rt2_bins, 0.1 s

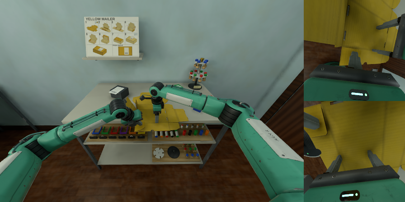R 649 -30 815, 0 0 -100, 100 5 0, 84. L 573 72 828, 35 -38 -86, 2 -91 41, 0. Base. Head 0 35. Camera 142 0 1300, 82 0 -58, 0 -100 0

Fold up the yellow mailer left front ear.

0 128 128 128 128 128 128 60 128 128 131 128 128 128 255 128 128 128 128 128
